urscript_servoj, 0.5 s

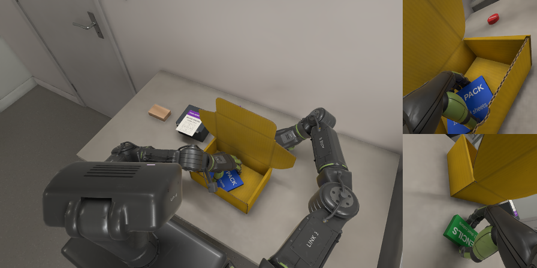R joints 80 16 -83 41 -60 89 61, 565 -90 21, 16 19 -97, -72 69 2, 47, tips 15 14 124, 23 77 125, 6 76 125, -10 41 57, -22 42 51. L joints 43 30 -60 129 30 -88 43, 385 27 17, 2 -1 -100, -85 53 -2, 93, tips 15 11 123, 21 -96 125, 4 -98 125, -12 -98 121, -27 -92 108. Torso joints 389. Base. Camera 9 -192 874, 47 38 -80, 53 -84 -9
servoj([1.3878, 0.2876, -1.4505, 0.7171, -1.0406, 1.5513, 1.0669]) # right
rq_move(129) # right
set_thumb([0.015, 0.014, 0.124]) # right
set_index([0.023, 0.077, 0.125]) # right
set_middle([0.006, 0.076, 0.125]) # right
set_ring([-0.010, 0.041, 0.057]) # right
set_little([-0.022, 0.042, 0.051]) # right
servoj([0.7502, 0.5172, -1.0445, 2.2519, 0.5273, -1.5379, 0.7518]) # left
rq_move(9) # left
set_thumb([0.015, 0.011, 0.123]) # left
set_index([0.021, -0.096, 0.125]) # left
set_middle([0.004, -0.098, 0.125]) # left
set_ring([-0.012, -0.098, 0.121]) # left
set_little([-0.027, -0.092, 0.108]) # left
set_torso([0.389])
set_base([0.000, 0.000, 0.0000])

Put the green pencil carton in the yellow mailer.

servoj([1.4036, 0.2974, -1.4482, 0.7408, -1.0389, 1.5578, 1.0908]) # right
rq_move(170) # right
set_thumb([0.016, 0.027, 0.123]) # right
set_index([0.024, 0.070, 0.124]) # right
set_middle([0.006, 0.070, 0.124]) # right
set_ring([-0.011, 0.042, 0.056]) # right
servoj([0.7539, 0.4990, -1.0442, 2.2581, 0.5088, -1.5765, 0.7854]) # left
rq_move(49) # left
set_thumb([0.015, -0.006, 0.127]) # left
set_index([0.021, -0.087, 0.126]) # left
set_middle([0.004, -0.093, 0.126]) # left
set_ring([-0.012, -0.097, 0.122]) # left
set_little([-0.027, -0.092, 0.109]) # left
set_base([0.000, 0.000, 0.0001])
